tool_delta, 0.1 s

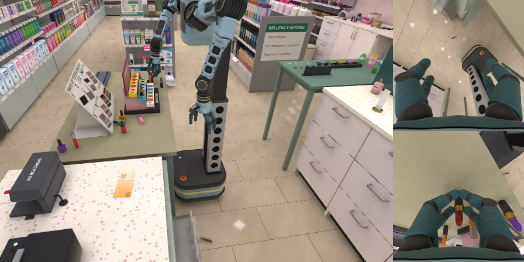R -300 663 1625, -15 97 -21, 82 0 -58, 0, tips 18 -5 132, 19 8 132, -19 17 131, -19 -15 131. L 44 624 927, 0 100 0, -76 0 65, 100, tips 18 58 131, 19 -58 131, -19 -57 131, -19 58 131. Base. Camera 1610, 2 58 81, 100 -3 0

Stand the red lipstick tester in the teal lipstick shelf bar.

R500500501t500504498i500494497m500493498r500507498 L500500500500500500501t500500500i500500500m500500500r500500500 B500500500
